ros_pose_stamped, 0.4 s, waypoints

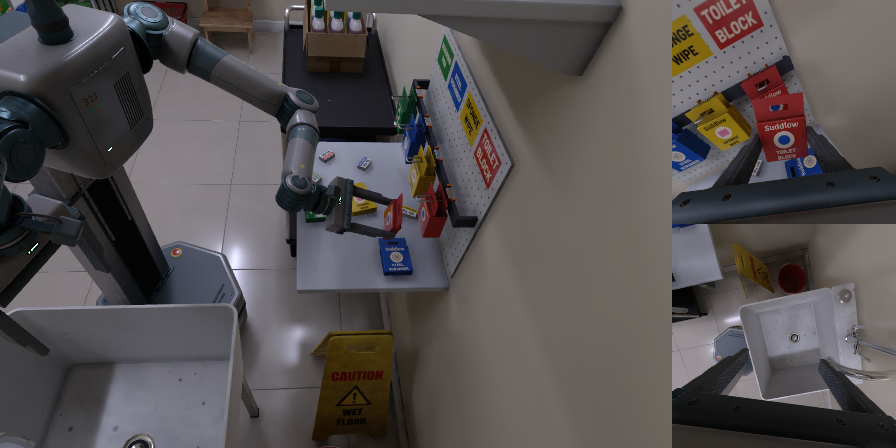R 387 -463 406, 0 0 -100, 0 -100 0, 128. L 795 53 174, 88 31 -36, 21 -93 -29, 78. Base. Camera 803 -638 974, -13 61 -78, 96 28 7
right_pose: {position: {x: 0.3870, y: -0.4628, z: 0.4058}, orientation: {x: -1.000, y: 0.000, z: 0.001, w: 0.001}}
right_gripper: {position: 0.1280}
left_pose: {position: {x: 0.7952, y: 0.0530, z: 0.1737}, orientation: {x: -0.826, y: -0.011, z: -0.533, w: 0.184}}
left_gripper: {position: 0.0781}
base: {forward: 0.0000, left: 0.0000, turn_left: 0.000}

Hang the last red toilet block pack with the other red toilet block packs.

right_pose: {position: {x: 0.3871, y: -0.4628, z: 0.4057}, orientation: {x: -1.000, y: 0.000, z: 0.001, w: 0.001}}
left_pose: {position: {x: 0.8218, y: 0.0581, z: 0.1978}, orientation: {x: -0.782, y: -0.135, z: -0.598, w: 0.108}}
left_gripper: {position: 0.0754}
